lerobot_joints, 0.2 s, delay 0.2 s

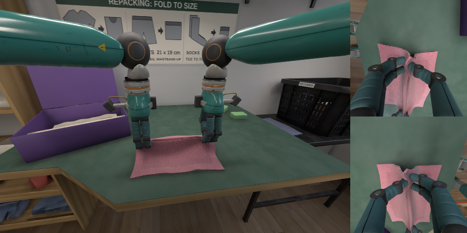R joints 82 38 -73 78 82 -82 -132, 523 -99 54, 1 1 -100, -99 -15 -1, 1, tips 0 -9 145, 12 9 146, -12 10 145. L joints 78 38 -68 85 -103 87 72, 498 91 55, 1 0 -100, 99 17 1, 3, tips 0 6 144, 12 -14 146, -12 -13 147. Torso joints 480. Base. Head 0 24. Camera 201 0 268, 91 0 -41, 0 -100 0
{"right_j1.pos": 81.8, "right_j2.pos": 37.7, "right_j3.pos": -73.3, "right_j4.pos": 78.2, "right_j5.pos": 81.5, "right_j6.pos": -82.1, "right_j7.pos": -131.7, "right_grip.pos": 1, "right_thumb_x.pos": 0.0, "right_thumb_y.pos": -8.9, "right_thumb_z.pos": 144.7, "right_index_x.pos": 11.5, "right_index_y.pos": 9.1, "right_index_z.pos": 145.7, "right_middle_x.pos": -11.5, "right_middle_y.pos": 10.0, "right_middle_z.pos": 145.5, "left_j1.pos": 77.9, "left_j2.pos": 37.6, "left_j3.pos": -68.2, "left_j4.pos": 84.7, "left_j5.pos": -103.3, "left_j6.pos": 86.6, "left_j7.pos": 71.5, "left_grip.pos": 2, "left_thumb_x.pos": 0.0, "left_thumb_y.pos": 6.3, "left_thumb_z.pos": 144.0, "left_index_x.pos": 11.5, "left_index_y.pos": -13.6, "left_index_z.pos": 146.3, "left_middle_x.pos": -11.5, "left_middle_y.pos": -13.3, "left_middle_z.pos": 146.6, "t1.pos": 479.6, "forward.pos": 0.0, "left.pos": 0.0, "turn_left.pos": 0.0, "pan.pos": 0.0, "tilt.pos": 24.1}

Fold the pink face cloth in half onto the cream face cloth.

{"right_j1.pos": 88.6, "right_j2.pos": 41.2, "right_j3.pos": -69.0, "right_j4.pos": 81.6, "right_j5.pos": 87.3, "right_j6.pos": -90.6, "right_j7.pos": -130.7, "right_grip.pos": 0, "right_thumb_x.pos": 0.0, "right_thumb_y.pos": 12.7, "right_thumb_z.pos": 132.8, "right_index_x.pos": 11.5, "right_index_y.pos": -7.5, "right_index_z.pos": 138.0, "right_middle_x.pos": -11.5, "right_middle_y.pos": -5.8, "right_middle_z.pos": 138.5, "left_j1.pos": 85.0, "left_j2.pos": 40.6, "left_j3.pos": -63.8, "left_j4.pos": 87.5, "left_j5.pos": -96.4, "left_j6.pos": 94.7, "left_j7.pos": 73.6, "left_grip.pos": 0, "left_thumb_x.pos": 0.0, "left_thumb_y.pos": -13.5, "left_thumb_z.pos": 132.0, "left_index_x.pos": 11.5, "left_index_y.pos": 4.4, "left_index_z.pos": 138.7, "left_middle_x.pos": -11.5, "left_middle_y.pos": 5.2, "left_middle_z.pos": 138.1, "t1.pos": 479.8, "forward.pos": -0.2, "left.pos": 0.0, "turn_left.pos": 0.0, "pan.pos": 0.0, "tilt.pos": 24.1}
